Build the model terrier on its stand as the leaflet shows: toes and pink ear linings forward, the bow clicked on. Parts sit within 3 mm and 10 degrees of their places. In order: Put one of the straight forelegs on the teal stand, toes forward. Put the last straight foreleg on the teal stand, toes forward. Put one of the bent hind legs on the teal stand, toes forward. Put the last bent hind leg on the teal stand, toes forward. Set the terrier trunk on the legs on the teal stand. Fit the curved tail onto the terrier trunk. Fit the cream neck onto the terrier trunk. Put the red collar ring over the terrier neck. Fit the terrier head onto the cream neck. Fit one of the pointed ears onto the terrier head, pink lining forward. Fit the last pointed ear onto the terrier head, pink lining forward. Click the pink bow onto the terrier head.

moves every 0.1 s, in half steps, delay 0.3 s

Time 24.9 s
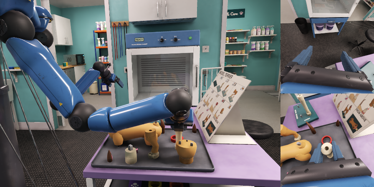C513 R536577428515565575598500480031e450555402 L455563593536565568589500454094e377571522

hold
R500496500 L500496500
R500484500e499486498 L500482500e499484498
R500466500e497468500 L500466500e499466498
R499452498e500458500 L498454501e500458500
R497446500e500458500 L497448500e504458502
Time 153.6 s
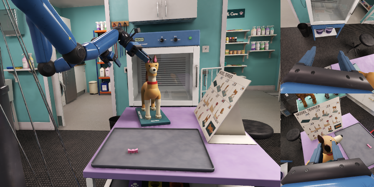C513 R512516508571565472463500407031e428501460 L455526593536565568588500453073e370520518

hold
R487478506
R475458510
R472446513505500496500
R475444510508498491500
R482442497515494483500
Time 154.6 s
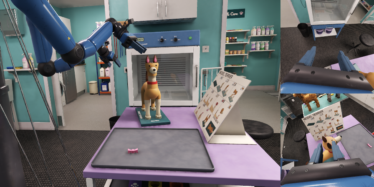C513 R505500509578560480466512407031e424504459 L455526593536565567588500453073e370520518

R516510446489488468500
R514516453483486470500
R512520457479486471500
R510522458477486472500
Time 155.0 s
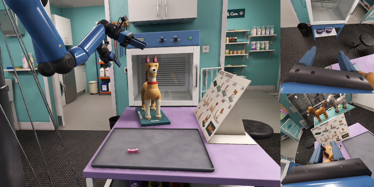C513 R507497499590542487476521405031e418511447 L455526593536565567588500453073e370520518

R510524458477486475500
R509526457477484478500
R507528458475484479500
R507532458472484481500
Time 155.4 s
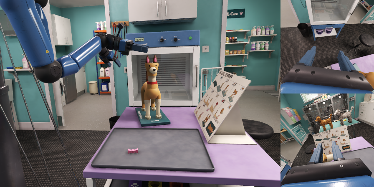C513 R510502488598517494492508401031e408518428 L455526593536565567588500453073e370520518

R506534459471482483500
R503534459472482484500
R503538459472482487500
R502542458471482490500
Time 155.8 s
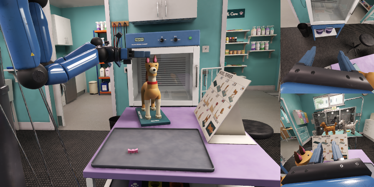C513 R512509479600502504504489401031e400520416 L455526593536564568588500453073e370520518

R500544456470480491500
R499548454469480494500
R496550454469480497525
R494554454470480501500
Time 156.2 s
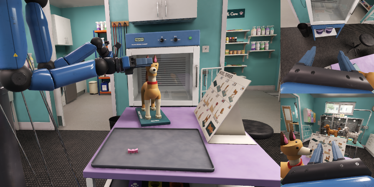C513 R513516471598495517515469406031e393520410 L455526593536565567588500453073e370520518

R492558452470480504500
R492560452469480507500
R490562452472480510500
R488564453473478514500
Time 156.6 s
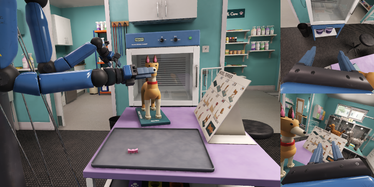C513 R512529459594500534529445421031e383519408 L455526593536564568588500453073e370520518

R485566453475478517500
R484566454477480519500
R483562457478478520500
R482560458480478523500
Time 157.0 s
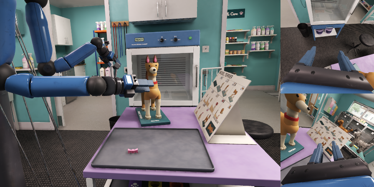C513 R509543449586517547546434441045e380518412 L455526593536564568588500453073e370520518

R480560459483478527500
R480556462484478528500
R477554465486478527500
R478550466489478527500
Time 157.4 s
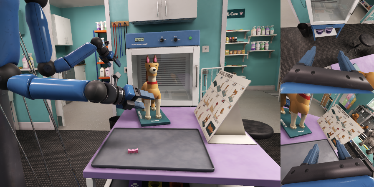C513 R506555440575535555562434458056e383519415 L455526593536565568588500453073e370520518

R478546469490478529500
R477544472491478530500
R479542474493478529500
R480540475495480529500
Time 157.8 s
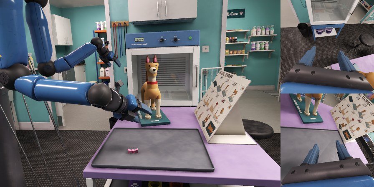C513 R501567432556555562580445476056e392520415 L455526593536565567588500453073e370520518

R477538475498482532500
R476538476499484534500
R477540475502486534500
R480538478505490532500
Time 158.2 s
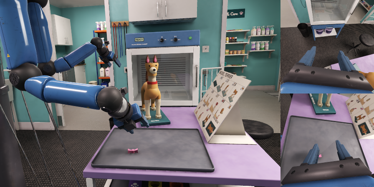C513 R495578425529569566594467494056e406520411 L455526593536565567588500453073e370520518

R482534481505494529500
R487526487505498522500
R492516493504500515500
hold
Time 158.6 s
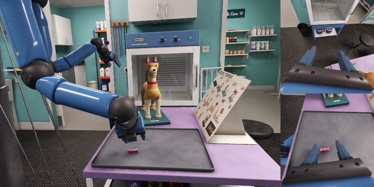C513 R491585420507571570599488502056e416518407 L455526593536565567588500453073e370520518

R499500498
hold
R498500501500500500500
R500502503
